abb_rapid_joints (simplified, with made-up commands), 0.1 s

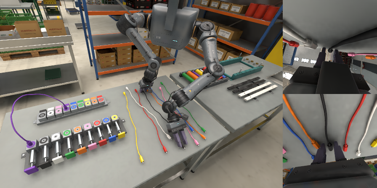R joints 99 -3 -129 93 -64 22 -47, 376 -55 16, -22 -26 -94, 75 -66 0, 28. L joints 60 25 -79 61 -39 -73 -42, 700 311 19, 55 61 -57, -74 67 0, 28. Torso joints 448. Base. Camera 1150 211 678, -71 -26 -65, -39 92 7
T_ROB_R: MoveAbsJ [99.2,-3.3,-129.5,92.5,-64.3,21.7,-46.8], v10, fine, tool0;
T_ROB_R: g_MoveTo 28.3;
T_ROB_L: MoveAbsJ [60.4,25.3,-78.5,61.0,-38.5,-73.3,-41.8], v10, fine, tool0;
T_ROB_L: g_MoveTo 28.3;
Set_torso [447.9];
Set_base [0.0,0.0,0.0];

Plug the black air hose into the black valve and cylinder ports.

T_ROB_R: MoveAbsJ [99.1,-3.3,-129.6,92.5,-64.2,21.6,-46.8], v20, fine, tool0;
T_ROB_L: MoveAbsJ [60.4,25.2,-78.9,60.8,-38.2,-73.1,-41.8], v20, fine, tool0;
Set_base [-0.1,-0.1,0.0];
